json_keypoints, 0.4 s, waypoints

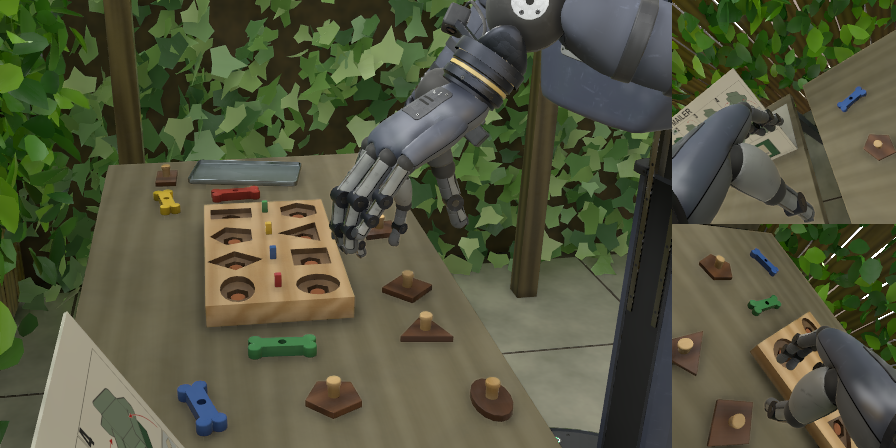R 439 -18 88, 3 0 -100, 99 15 3, 45, tips 15 19 125, 24 79 126, 6 79 125, -10 40 66, -21 39 59. L 580 310 271, 0 0 -100, -100 9 0, 96, tips 15 12 123, 21 -106 124, 4 -106 125, -13 -107 122, -28 -104 102. Base. Camera 933 959 594, -37 -84 -40, -92 40 1
{"right": {"points": [435.6, -17.6, 208.0, 407.0, -22.9, 87.1, 471.3, -13.3, 89.0], "thumb": [15.1, 19.0, 124.6], "index": [23.8, 79.3, 125.8], "middle": [6.4, 78.8, 125.3], "ring": [-9.9, 40.3, 65.8], "little": [-21.1, 39.3, 59.2]}, "left": {"points": [580.7, 309.9, 391.1, 522.6, 314.9, 271.2, 638.2, 304.6, 270.9], "thumb": [15.1, 12.0, 123.1], "index": [21.1, -105.7, 124.2], "middle": [4.0, -106.2, 125.3], "ring": [-12.5, -106.9, 121.6], "little": [-28.1, -104.4, 102.2]}, "base": [0.0, 0.0, 0.000]}

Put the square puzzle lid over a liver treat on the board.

{"right": {"points": [389.9, -14.5, 193.6, 382.8, -20.6, 73.1, 408.7, -8.8, 74.3], "thumb": [16.1, 36.6, 120.5], "index": [23.4, 64.4, 123.7], "middle": [5.9, 65.0, 122.7], "ring": [-9.9, 40.3, 64.8], "little": [-20.9, 39.4, 58.5]}, "left": {"points": [580.7, 309.6, 391.5, 522.7, 314.7, 271.6, 638.2, 304.4, 271.4]}, "base": [-0.1, 0.0, 0.000]}
